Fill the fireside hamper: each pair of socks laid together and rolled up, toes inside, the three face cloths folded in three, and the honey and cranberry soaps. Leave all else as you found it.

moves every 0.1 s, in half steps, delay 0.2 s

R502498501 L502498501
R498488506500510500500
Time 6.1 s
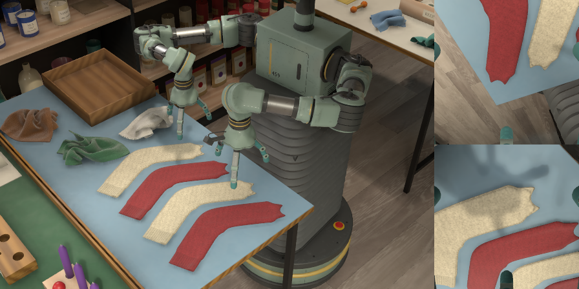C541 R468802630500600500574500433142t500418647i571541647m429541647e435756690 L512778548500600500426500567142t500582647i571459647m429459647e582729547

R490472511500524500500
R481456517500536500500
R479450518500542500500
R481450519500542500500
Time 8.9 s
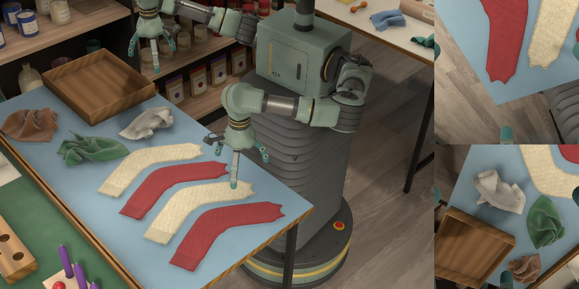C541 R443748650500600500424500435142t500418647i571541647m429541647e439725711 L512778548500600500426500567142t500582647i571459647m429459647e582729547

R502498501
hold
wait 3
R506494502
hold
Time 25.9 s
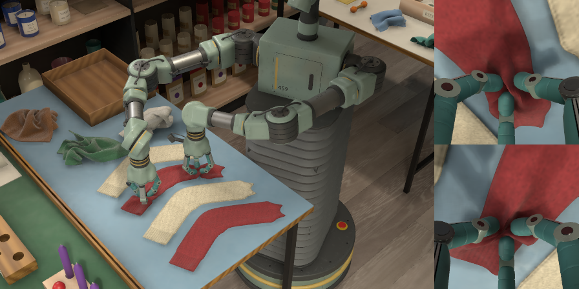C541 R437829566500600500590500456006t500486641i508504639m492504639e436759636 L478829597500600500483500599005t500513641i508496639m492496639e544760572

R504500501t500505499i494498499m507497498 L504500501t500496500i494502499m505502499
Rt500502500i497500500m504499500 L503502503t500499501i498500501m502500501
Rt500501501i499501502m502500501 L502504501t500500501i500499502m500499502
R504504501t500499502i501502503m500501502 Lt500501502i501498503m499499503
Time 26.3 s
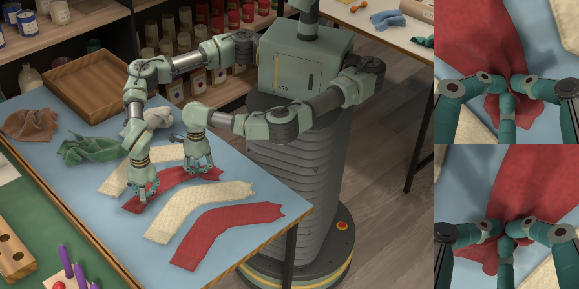C541 R437829566500600500590500456004t500487642i508503640m491504640e436759636 L478829597500600500483500599004t500513642i508497640m492496640e544760572

Rt500498502i502502503m499502502 Lt500503503i503498503m497499503
Rt500498502i503502502m498501502 Lt500504503m497498503
Rt500497502i503502502m498501502 Li504498502m496498502
Rt500496502i505503502m496503502 Lt500506502i505497502m495497502
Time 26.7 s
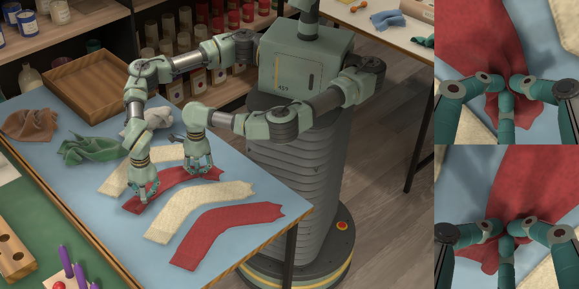C541 R437829566500600500590500456007t500487643i509505643m490506643e436759636 L478829597500600500483500599006t500512643i509495643m491494643e544760572

Rt500493503i507505503m493504503 L504504501t500508503i507496503m493496503
R501506503i508505503m492505503 Li508495503m492496503
Rt500492503i508505503m492505503 Lt500508503i508495503m492496503
R501506503t500492503i508504503m492505503 Lt500508503i508495503m492496503
R501506503t500498501i500500501m500500501 L502504501t500502502i501500501m499500501
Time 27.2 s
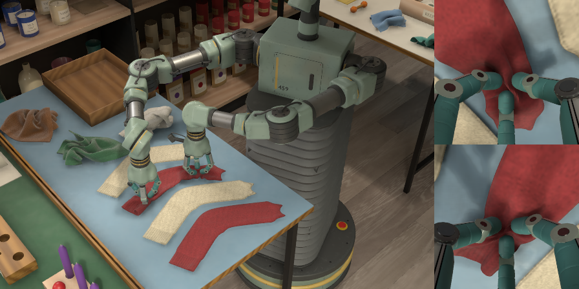C541 R437828566500600499590500456015t500484645i513508644m487508645e436759636 L479828597500600500483500599014t500516644i513492644m487492644e544760572

R501506503t500505498i493496497m508495497 Lt500494499i492505497m508505497
R501504503t500512495i485491492m515491492 Lt500487495i483510491m516510491
Rt500514493i482490489m518489489 L503504499t500485492i480511488m519512488
Rt500517491i479488485m521488485 Lt500486492i482510487m518511487
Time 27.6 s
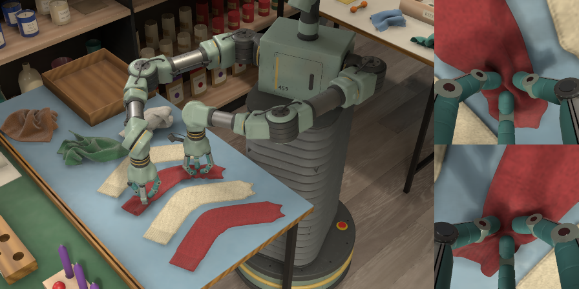C541 R437828566500600500590500456011t500485644i511507644m489507644e436758636 L478828597500600500483500599010t500514644i511494644m489494644e544760572

R503502503t500515492i481489486m519489486 L504500499t500488493i486509490m514509490
Ri482490487 Lt500489495i488509492m513508492
Rt500513493i483490488m518490488 L504502501t500490495i489508492m512508492
R504504501t500512494i484491489m516490489 Li489508493m511507493
Ri485491490m516491489 L504504501t500491496i490507494m510507494
Rt500511495i485492491m515491491 Lt500492497i492506495m509506495
Rt500510495i486492491m514492491 Lt500493497i493506495m508505495
Rt500518490i478487483m522487483 Lt500487493i485510489m515510489
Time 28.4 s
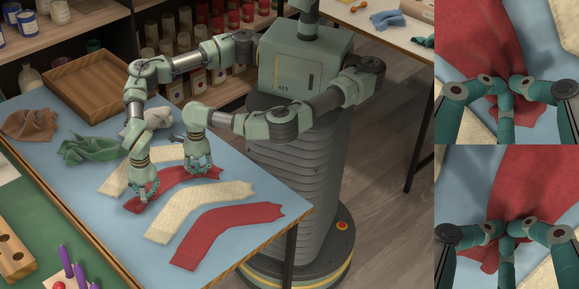C541 R437829566500600500590500456003t500489643i508504642m492505643e436759636 L478829597500600500483500599001t500511643i505495642m494496642e544760572

Rt500520488i476486480m524486480 Lt500484491i483512486m518511486
Rt500522486i474485477m527485477 Lt500479487i477515480m524515480
Ri473484477m527484476 Lt500478486i475516478m525516478
L503502499t500478485i475516477m525516477
Lt500477485m526516477
L504504499
hold
hold
Li475517477
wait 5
R503494503 L503494499
R503486503 L503486499
R501478503 L503478499
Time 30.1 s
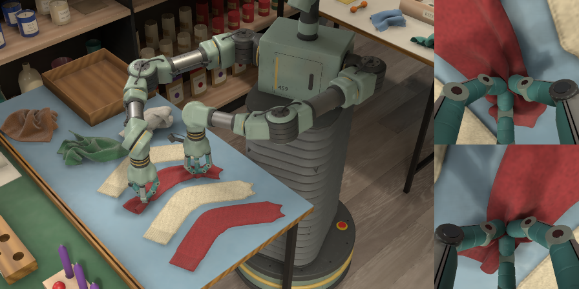C541 R437829566500600500590500456002t500490643i507504643m492505643e436759636 L478829597500600500483500599000t500510643i505495642m495495642e544760572

R501472503 L504472501
R503462503 L504464501
R503454503 L504456501
R502450501 L502450501
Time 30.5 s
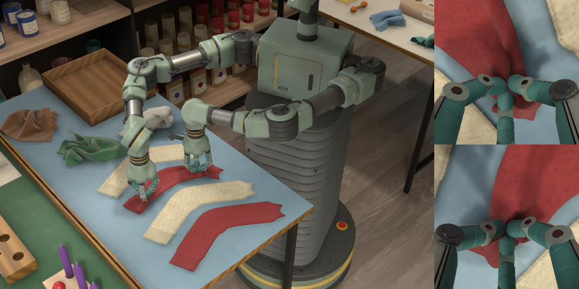C541 R437825566500600500590500456002t500490643i507504643m492505643e436757637 L478825597500600500483500599000t500510643i505495642m495495642e544758572

R502450501 L502450501
R502450501 L502450501
R504448501 L504450501
R504448501 L504448501
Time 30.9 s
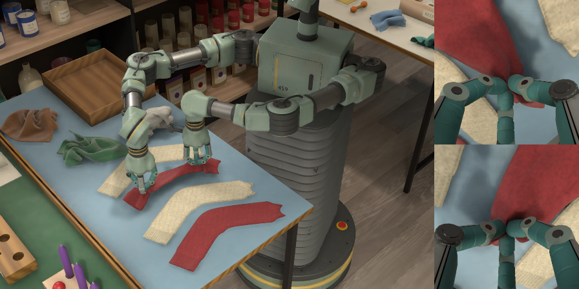C541 R437817567500600500590500456002t500490643i507504643m492505643e436753637 L478817597500600500483500599000t500510643i505495642m495495642e544752571

R504452501 L504452501
R504466501 L502466501
hold
hold
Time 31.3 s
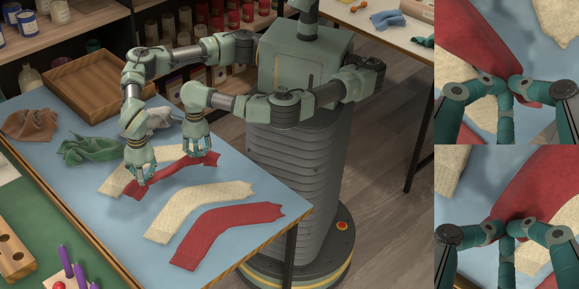C541 R437809567500600500590500456002t500490643i507504643m492505643e436748637 L478808597500600500483500599000t500510643i505495642m495495642e544746572

hold
hold
hold
hold
hold
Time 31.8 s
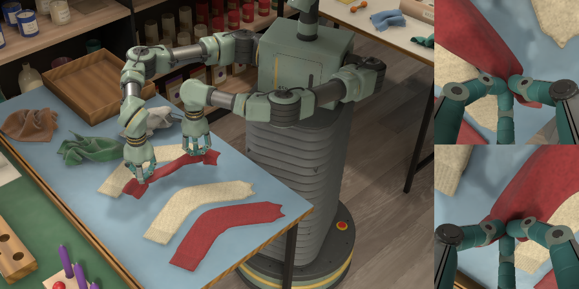C541 R437808566500600500590500456002t500490643i507504643m492505643e436747637 L478807597500600500483500599000t500510643i505495642m495495642e544745572

R504496499 L506496500
R512488489 L514490490
R522480480 L524480481
R529472472 L531474472
R532474469 L532474469e524494472
R535480466 L534482467
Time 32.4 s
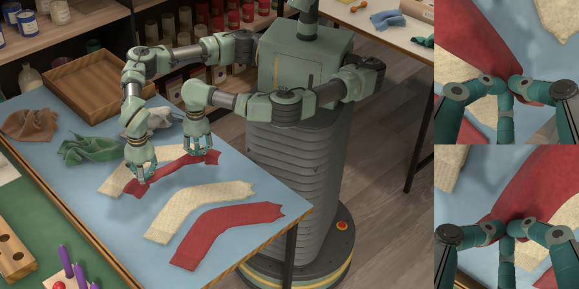C541 R438806565500600500590500456002t500490643i507504643m492505643e437746636 L480806595500600500483500599000t500510643i505495642m495495642e546744570

R538490464 L535490466
R538496462 L538496462
R538498462 L539498461
R539498461 L541498461
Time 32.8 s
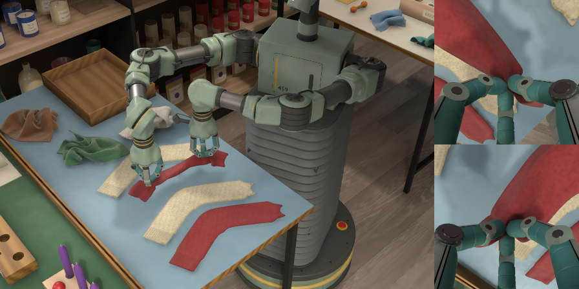C541 R443803559500600500590500456002t500490643i507504643m492505643e440744629 L485803590500600500483500599000t500510643i505495642m495495642e552743564

R539496461 L541498461
R539496461 L541496461
R540496463 L539496461499498497500
R540498463 L539496461
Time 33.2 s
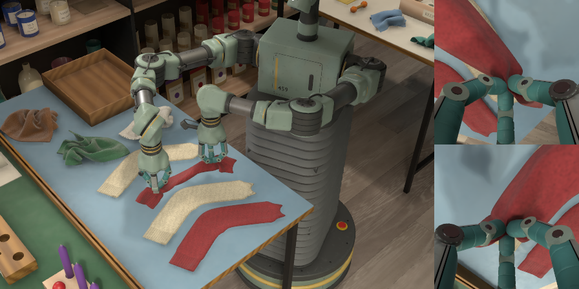C541 R451803551500600500590500456002t500490643i507504643m492505643e445744622 L492803582500600500483500599000t500510643i505495642m495495642e558742558

R541498461 L539498461
R539496461 L539498461
R539496461 L539498461
R538496462 L539498461
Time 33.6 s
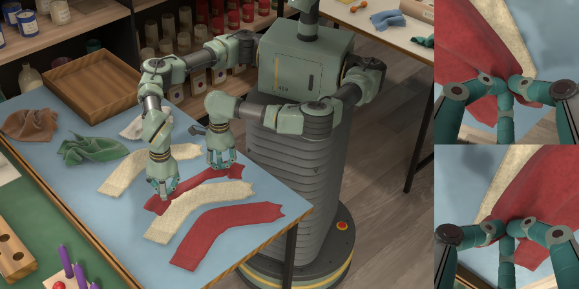C541 R457803544500600500590500456002t500490643i507504643m492505643e451744614 L499803574501600500482500598000t500510643i505495642m495495642e565741553

R538498462 L538498462
R534504467 L534504467
R531512472 L531512472
R527518477 L527518476e529524483
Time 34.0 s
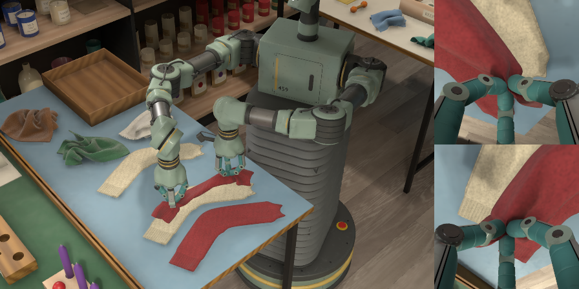C541 R464803536500600500590500456002t500490643i507504643m492505643e458744607 L505803567501600500482500598000t500510643i505495642m495495642e573741548

R524518479 L525518477
R521520482 L519520481
R515520486 L515522486
R511524491 L511524491
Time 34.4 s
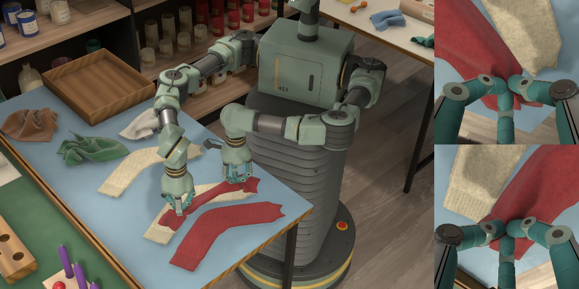C541 R469806531500600500590500456002t500490643i507504643m492505643e464747602 L510806562501600500482500598000t500510643i505495642m495495642e578743545

R511524493 L511524491499500502500
R514524490 L515524488
R517524487 L519526483
R520526484 L521526482
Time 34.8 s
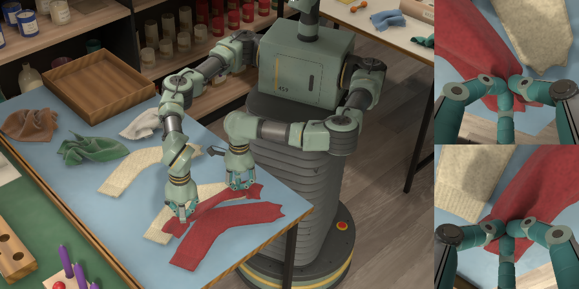C541 R471811528500600500590500456002t500490643i507504643m492505643e467750599 L512811559501600500482500598000t500510643i505495642m495495642e580746544

R520524484 L519524481
R514514490 L515514488
hold
R503498503
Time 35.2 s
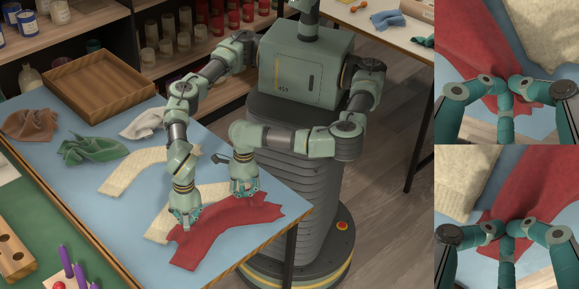C541 R474816525500600500590500456002t500490643i507504643m492505643e472753596 L515816556500600500482500598000t500510643i505495642m495495642e584749542

hold
hold
hold
hold
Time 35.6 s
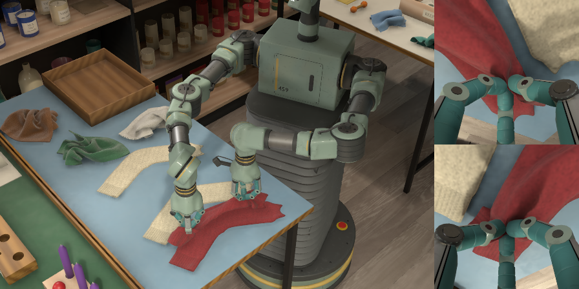C541 R475817524500600500590500456002t500490643i507504643m492505643e473754595 L516817555500600500482500598000t500510643i505495642m495495642e585750541

L499498502
L499498504
hold
hold
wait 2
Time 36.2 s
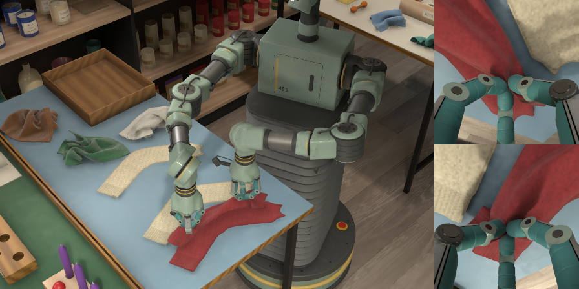C541 R475817524500600500590500456002t500490643i507504643m492505643e473754595 L516817555500600500482500598000t500510643i505495642m495495642e584750542

R510504497 L509504492
R517512489 L516512484
R523518483 L522518478
R524518481 L523518476
R520516484 L522516480
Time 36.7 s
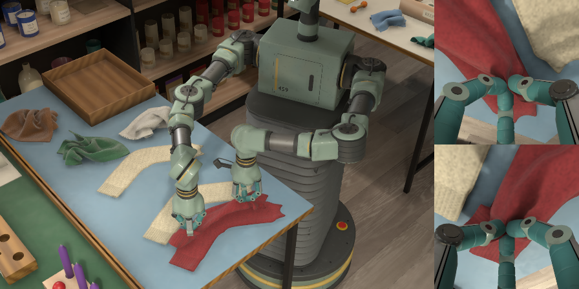C541 R476818523500600500590500456002t500490643i507504643m492505643e475755594 L517818553500600500482500598000t500510643i505495642m495495642e586751541

R517514489 L518516485
R513514492 L515514488
R515514494 L512514489
R510518501 L508518494
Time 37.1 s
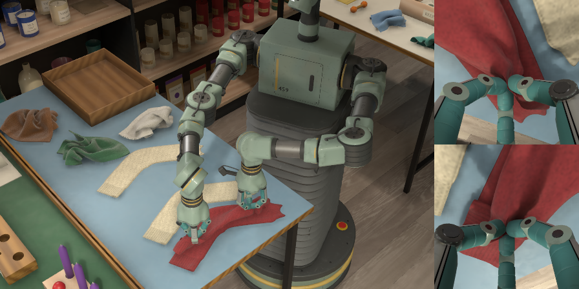C541 R479822519500600500590500456002t500490643i507504643m492505643e484757590 L521822550500600500482500598000t500510643i505495642m495495642e589753540

R504520508 L502522501
R499516510 L499516504
hold
hold
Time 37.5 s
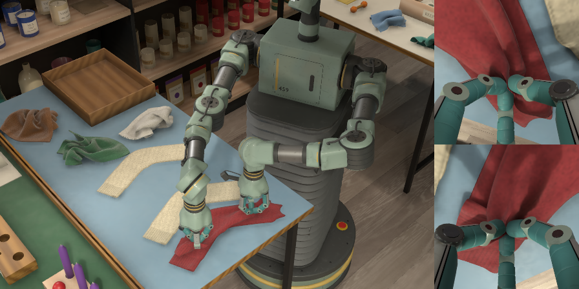C541 R480826518500600500590500456002t500490643i507504643m492505643e490760588 L522826548500600500482500598000t500510643i505495642m495495642e591755539

R503496510
L501500503
hold
hold
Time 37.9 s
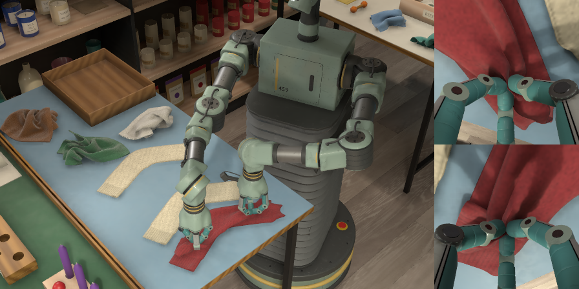C541 R480826518500600500590500456002t500490643i507504643m492505643e491761588 L522826549500600500482500598000t500510643i505495642m495495642e590755539

hold
Rt500518489i478487482m523486482 Lt500479486i477516479m524515479
Rt500513493i484490488m517490488 Lt500488493i487510490m514509490
Rt500511494i485491490m515491490 Lt500503501i504500501m497499501
Rt500504498i493496496m507496496 Lt500509503i511495504m489495504
Rt500495502i504503502m496502502 Lt500509503i513494505m488494505
Rt500492503i509505504m492505504 Lm490495504
